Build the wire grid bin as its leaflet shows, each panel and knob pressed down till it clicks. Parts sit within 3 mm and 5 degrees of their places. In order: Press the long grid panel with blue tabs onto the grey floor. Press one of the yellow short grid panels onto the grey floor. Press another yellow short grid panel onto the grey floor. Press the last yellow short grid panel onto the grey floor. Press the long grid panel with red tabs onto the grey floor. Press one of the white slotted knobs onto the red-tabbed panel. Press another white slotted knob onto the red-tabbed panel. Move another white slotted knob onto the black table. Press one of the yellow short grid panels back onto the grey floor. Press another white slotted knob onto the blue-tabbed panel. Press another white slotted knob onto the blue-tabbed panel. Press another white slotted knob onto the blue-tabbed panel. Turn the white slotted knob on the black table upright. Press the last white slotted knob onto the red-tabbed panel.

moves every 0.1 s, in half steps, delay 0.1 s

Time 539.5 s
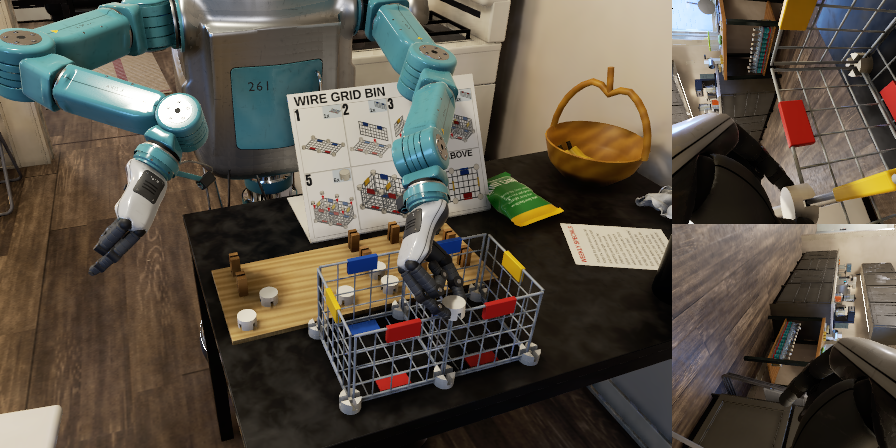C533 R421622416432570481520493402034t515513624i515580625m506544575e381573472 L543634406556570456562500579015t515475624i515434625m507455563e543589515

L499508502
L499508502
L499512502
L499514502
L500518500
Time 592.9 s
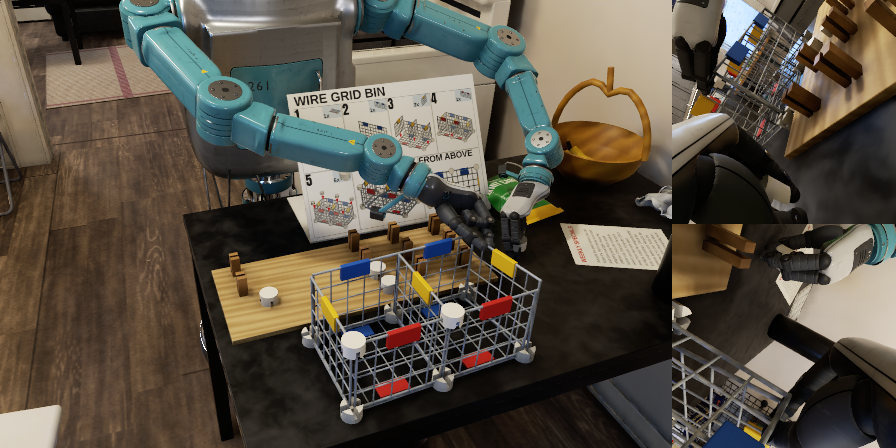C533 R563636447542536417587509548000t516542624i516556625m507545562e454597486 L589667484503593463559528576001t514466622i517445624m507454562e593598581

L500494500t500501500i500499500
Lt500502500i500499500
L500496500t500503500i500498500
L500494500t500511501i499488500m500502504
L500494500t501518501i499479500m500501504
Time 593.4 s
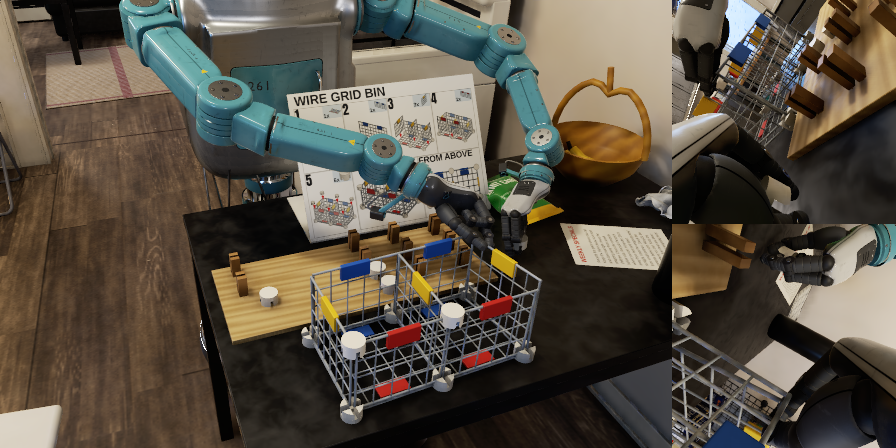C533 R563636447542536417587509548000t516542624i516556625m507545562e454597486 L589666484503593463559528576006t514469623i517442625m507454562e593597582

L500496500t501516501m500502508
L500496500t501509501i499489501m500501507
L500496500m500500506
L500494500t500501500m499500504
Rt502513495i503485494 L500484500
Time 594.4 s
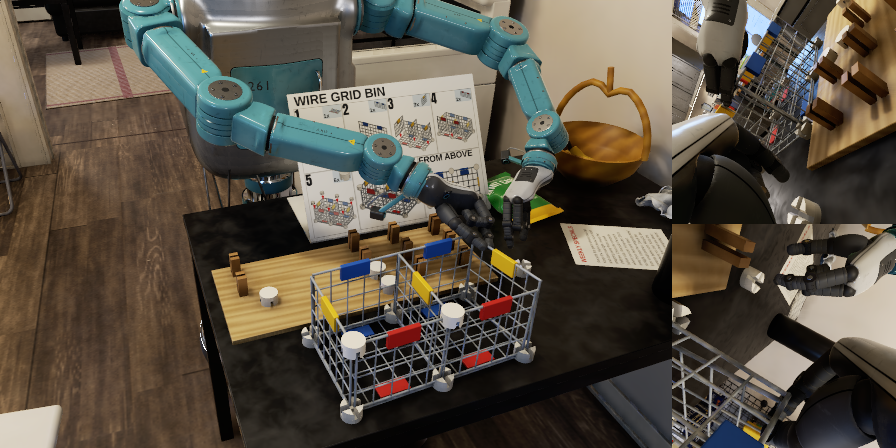C533 R563636447542536417587509548000t516542624i518556625m507545562e454596486 L589658484503593463559528576033t515486624i515420626m506457574e594593584

L500482500
L500494500
L500498500
hold
hold
Lt500501501i500499500m500500501
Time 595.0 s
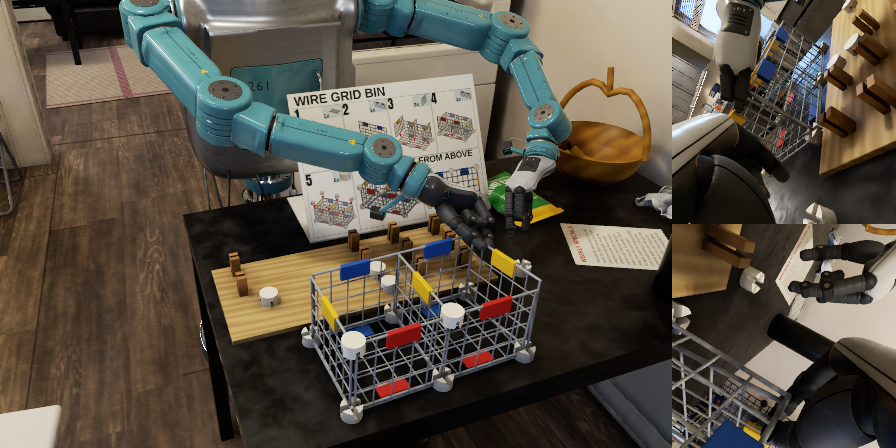C533 R563636447542536417587509548000t516542624i518556625m507545562e454597486 L589653484503593463559528576033t515486624i515420626m506457574e595591585

Lt500507501i501493501m500499512
Lt500515501i503484501m499490532
Lt500521499i505481500m498462547
Lt500519498i505483498m499440538
Lm500455520
Lm500473502
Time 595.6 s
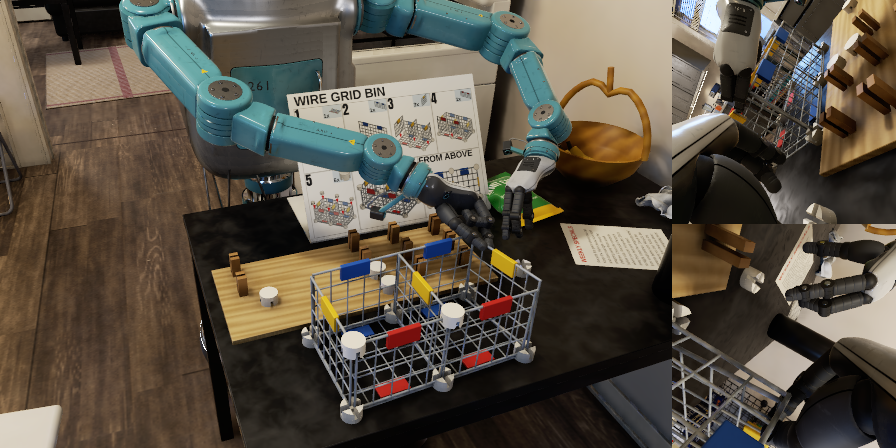C533 R563636447542536417587509548000t516542624i518556625m507545562e454596486 L589653484503593463559528576090t515509624i521397625m504412626e595591585

Lm500488498
Lm500492499
L503490492501504498500t500495501i500505500m500506499
L510474478499508496500t500490501i500510500m500512500
L513458464499510491500t500485501i500510500m500512500
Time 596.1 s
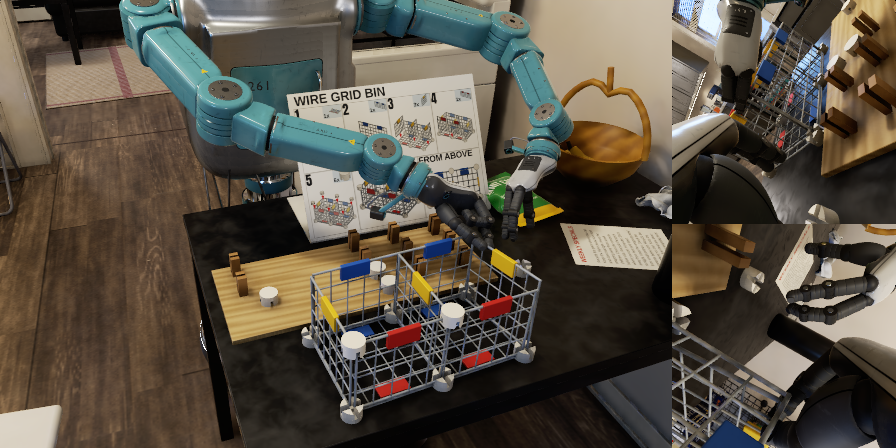C533 R563636447542536417587509548000t516542624i518556625m507545562e454597486 L590652483503593463561527575094t515509624i521401626m504399625e595591584

Rt503513495i501484493 L511452457498512489500t500487500m500511500e500484460
L511448453498512489500t500488500i500507499m500512500
L508450450498514489500t500488500i500511500m500512500
L502456448498514489500t500487500i500511500m500512500
L496460445498512489500t500489500i500512500m500512500
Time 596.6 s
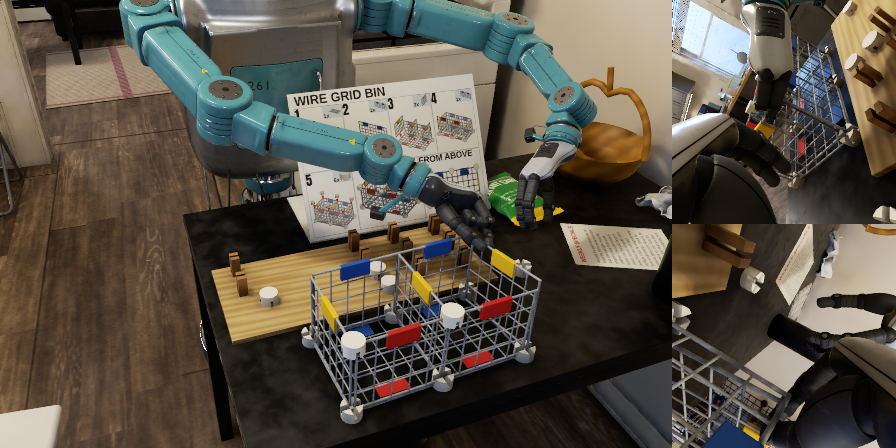C533 R563636447542536417587509548000t517541624i517555625m507545562e454596487 L593640471508592461571522566057t515489624i521416626m504418625e594588574

L493462444498510489500t500490500i500512500m500511500
L488466445498510489500t500492500i500507500m500505500
L484470445497512490500t500498500i500506500m500503500
L480474448497512490500i500501500m499500500
L476478449495510490500t501496499i500505499m500503499
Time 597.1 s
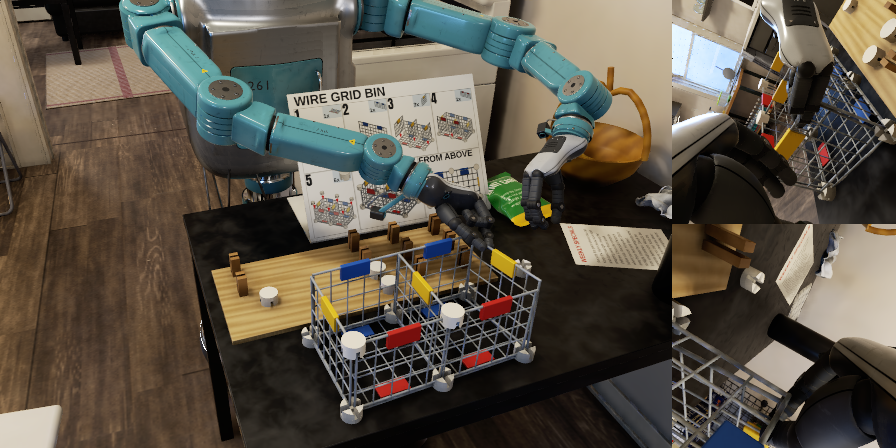C533 R563636447542536417587509548000t517541624i517555625m507545562e454596487 L590631457512590458580517558033t515477625i521429626m504430625e590586559

L473482450495508490500t500498500i500501500m500501500
L470486453496508492500t500494499i500504499m500502500
L465490455496508492500t501489497i500508498m500504499e477488458
L461494460496508492500t500501500i500499500m500499500
L460500464496506494500
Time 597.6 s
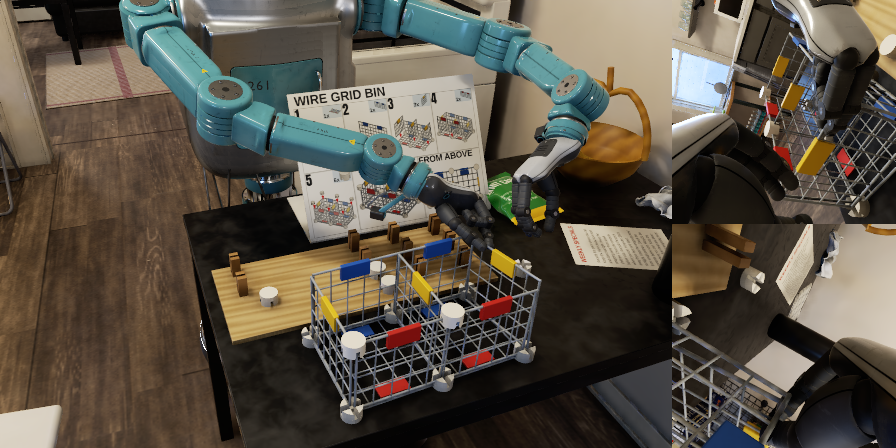C533 R563636447542536417587509548000t517541624i517555625m507545562e454596487 L583627444515588454585512551020t516469623i521436624m504433624e584584546

L460504470498506495500
L458508476498506495500
L455510484
L457514491499502497500
L468512495499502497500
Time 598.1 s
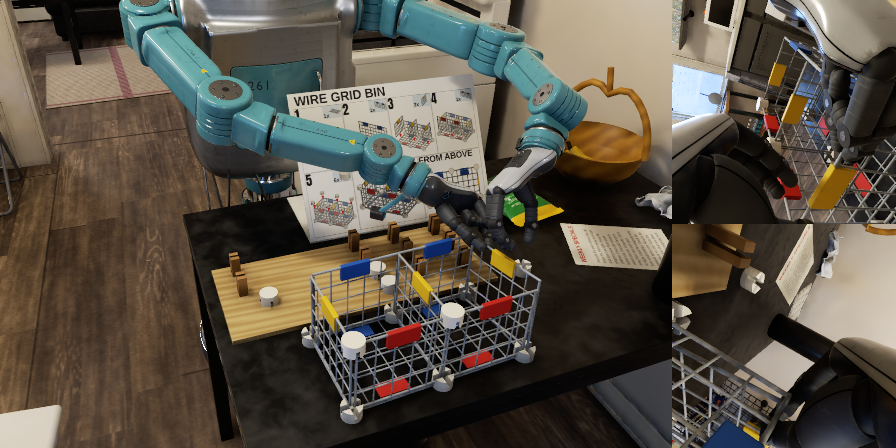C533 R563636447542536417587509548000t517541624i517555625m507545562e454596487 L572628438516586452588509547030t515475624i521431625m504430625e580585540

hold
hold
hold
L502508501t500498500i500502500m500502500
L502520501t500496500i500504500m500504500
L502528501i500504500m500504500
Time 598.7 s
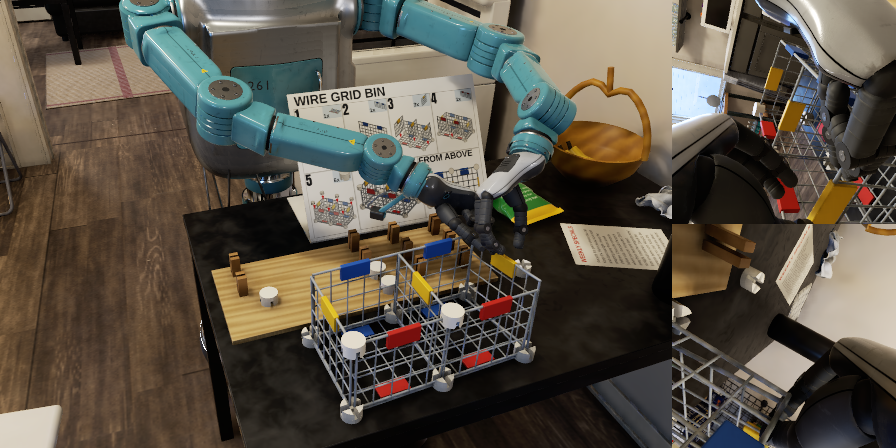C533 R563636447542536417587509548000t517541624i517555625m507545562e454596487 L569630437517586451588509546030t515475624i521431625m504431625e580586540

L500532500t500496500i500504500m500504500
L500528500t500497500i500504500m500504500
L500524500t500497500i500504500m500504500
Lt500497500i500504500m500505500
Lt500497500i500504500m500505500
